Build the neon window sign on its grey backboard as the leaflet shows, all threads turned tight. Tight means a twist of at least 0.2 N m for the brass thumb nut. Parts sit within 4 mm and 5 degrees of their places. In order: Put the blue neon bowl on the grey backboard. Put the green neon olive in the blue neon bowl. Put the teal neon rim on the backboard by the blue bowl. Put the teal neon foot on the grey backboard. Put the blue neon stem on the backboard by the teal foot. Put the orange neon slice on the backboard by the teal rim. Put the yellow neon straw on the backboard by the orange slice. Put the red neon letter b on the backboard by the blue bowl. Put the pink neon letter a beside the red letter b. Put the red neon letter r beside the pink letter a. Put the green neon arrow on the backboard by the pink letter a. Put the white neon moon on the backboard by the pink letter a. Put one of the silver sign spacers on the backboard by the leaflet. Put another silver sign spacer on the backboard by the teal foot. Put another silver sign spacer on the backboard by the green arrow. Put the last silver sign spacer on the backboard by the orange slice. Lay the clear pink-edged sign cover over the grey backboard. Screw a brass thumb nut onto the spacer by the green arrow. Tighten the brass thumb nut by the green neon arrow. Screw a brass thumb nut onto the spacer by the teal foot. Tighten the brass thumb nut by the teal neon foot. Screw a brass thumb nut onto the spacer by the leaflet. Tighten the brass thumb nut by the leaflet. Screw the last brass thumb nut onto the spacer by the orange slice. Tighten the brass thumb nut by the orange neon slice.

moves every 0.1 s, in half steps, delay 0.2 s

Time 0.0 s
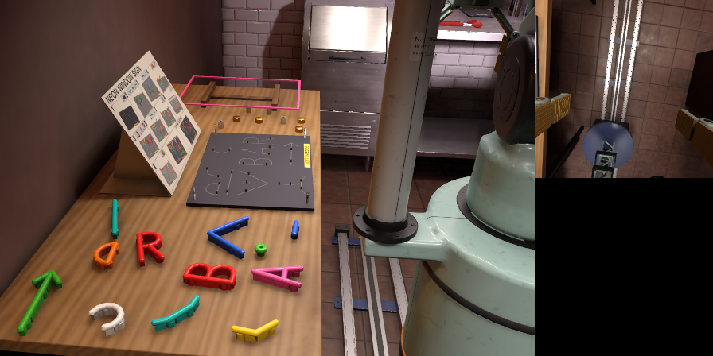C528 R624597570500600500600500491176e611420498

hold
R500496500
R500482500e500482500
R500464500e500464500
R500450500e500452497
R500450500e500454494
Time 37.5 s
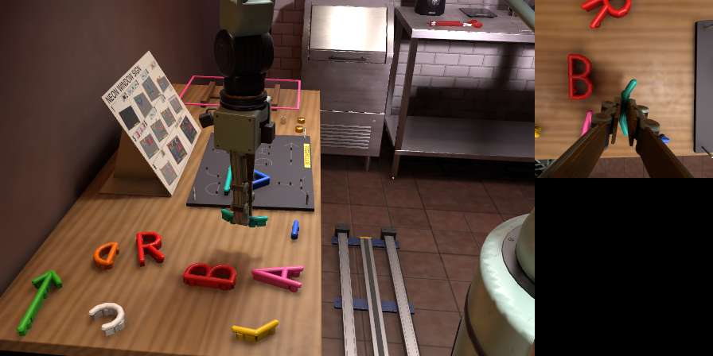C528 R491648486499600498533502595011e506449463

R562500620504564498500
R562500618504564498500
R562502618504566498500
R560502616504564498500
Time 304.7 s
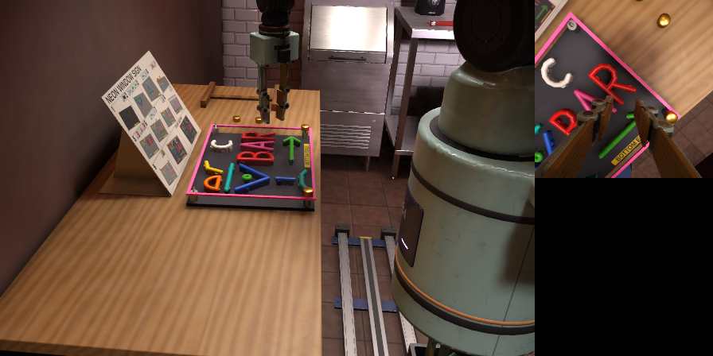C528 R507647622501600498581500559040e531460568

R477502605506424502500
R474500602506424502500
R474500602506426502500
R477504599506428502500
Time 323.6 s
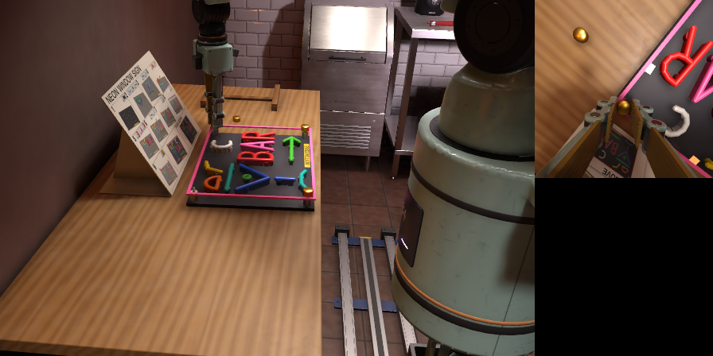C528 R463657632501600500538500408025e505485567

R499498502500582500500
R499498502500580500500
R499498502502582501500
R500498500502582501500
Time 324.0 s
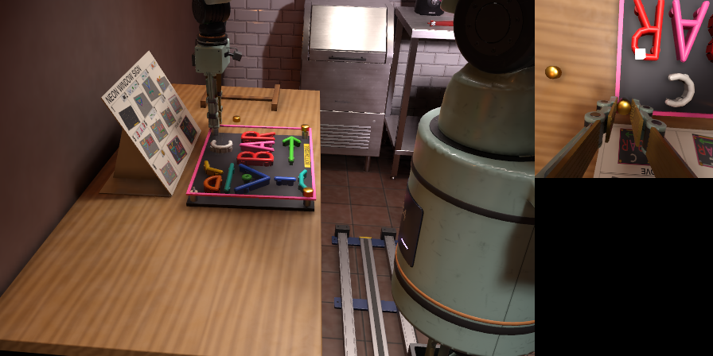C528 R463657633501600500472500404025e506485567

R500498500502572501510
R499498502500540500500
R499498502500512500500
hold
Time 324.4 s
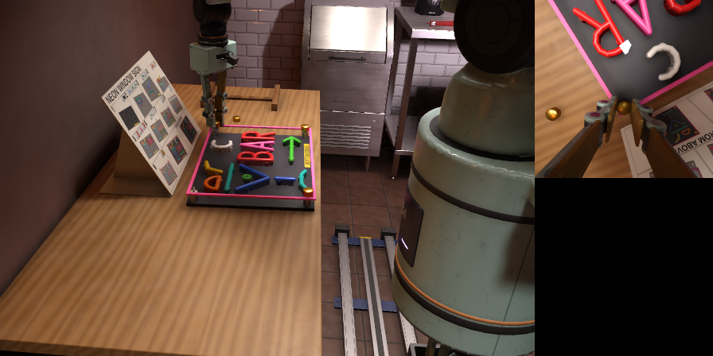C528 R463657633500600500430500428028e506485567

R501500498
hold
hold
R500500500500466500500
R500500500500432500500
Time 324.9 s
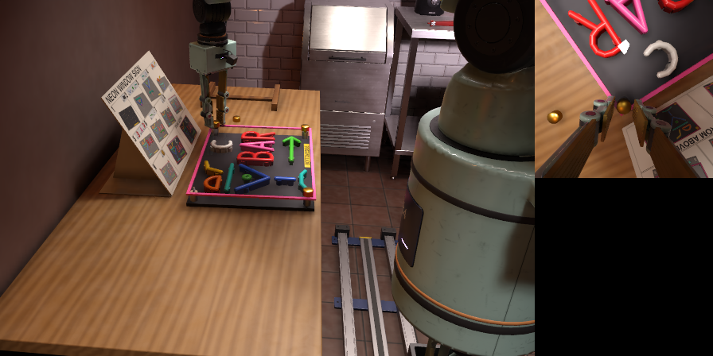C528 R462657633500600500430500429035e506484567

R500500500500418500500
R500500500500418500500
R500500500500418500500
R500500500500420500500
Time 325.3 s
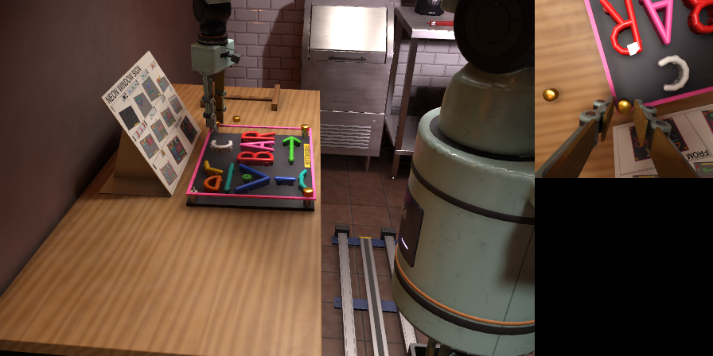C528 R462657633500600500470500404035e506484567

R500500500500420500500
R500500500500418500500
R500500500500418500500
R500500500500418500500
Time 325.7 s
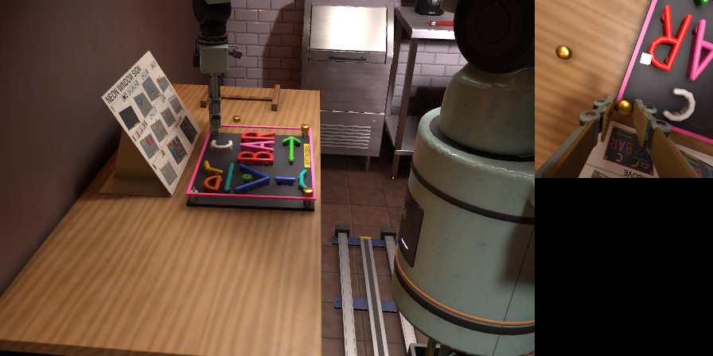C528 R462657633500600500530500405035e506484567

R500500500500420500500
R500500500501420498500
R500500500501418498500
R500500500500418500500
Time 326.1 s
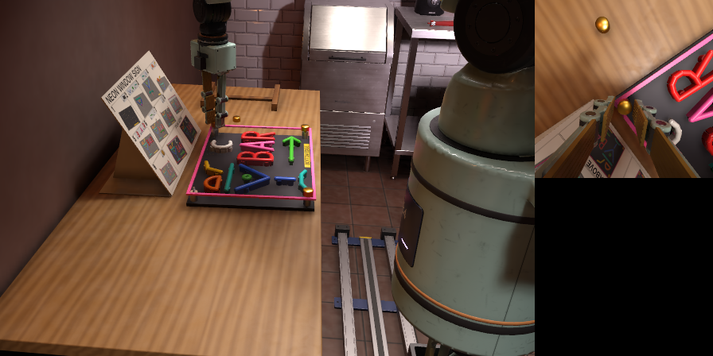C528 R462657633500600500574500433035e506485567

R500500500500420500500
R500500500500420500500
R500500500500418500500
R502500501500420500500
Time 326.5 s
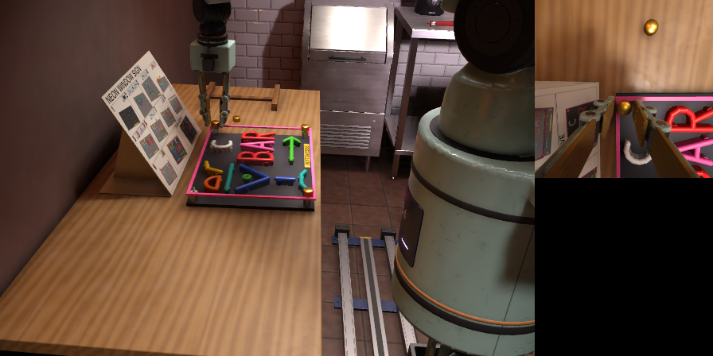C528 R463657633500600500599500488035e506484567

R500500500500420500500
R498500499500418500500
R500500500500418500500
R500500500501420498500
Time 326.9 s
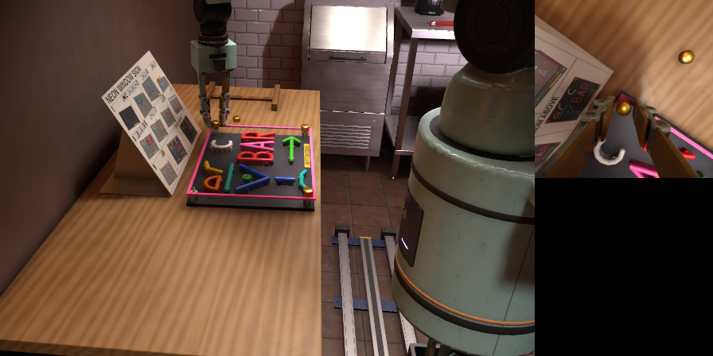C528 R462657633500600500584500554035e506484567

R500500500501418498500
R500500500500418500500
R502500501500420500500
R500500500500418500500
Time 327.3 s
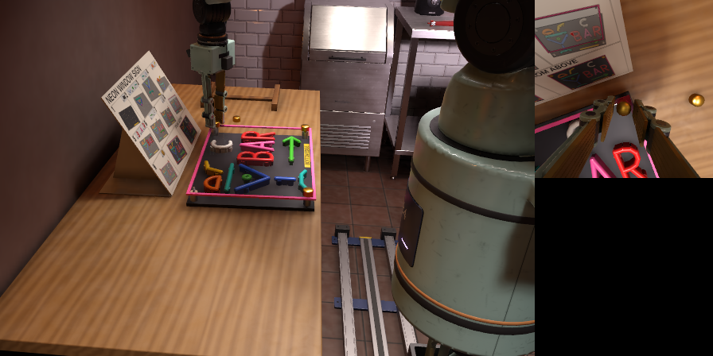C528 R462657633500600501538499592035e506484567

R498500499500418500500
R500500500500420500500
R502500501500420500500
R500500500500420500500
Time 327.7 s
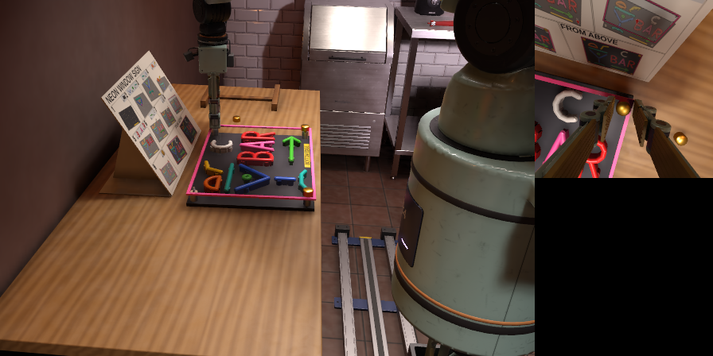C528 R462657633500600500486500599035e506484567

R500500500501418498500
R500500500501418498500
R500500500500420500500
R500500500500420500500
